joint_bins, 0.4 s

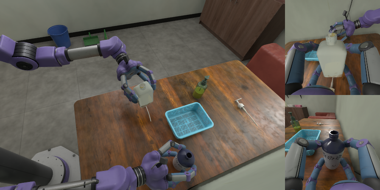R joints 37 -7 41 54 -13 78, 917 -99 850, 92 26 -30, -1 -75 -66, 80, tips 0 -51 178, 52 4 178, 2 49 178, -49 -3 178. L joints 32 14 62 101 -83 69, 781 180 933, 46 -81 -36, -65 -59 49, 98, tips 0 59 179, 59 -5 178, 4 -58 178, -59 4 178. Camera 729 -221 1471, 7 59 -80, 100 -8 3

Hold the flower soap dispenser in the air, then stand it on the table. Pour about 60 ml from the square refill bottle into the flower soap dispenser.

132 128 114 162 136 90 85 128 128 128 128 128 128 128 128 128 128 128 128 88 138 159 145 156 138 108 128 128 128 128 128 128 128 128 128 128 128 128
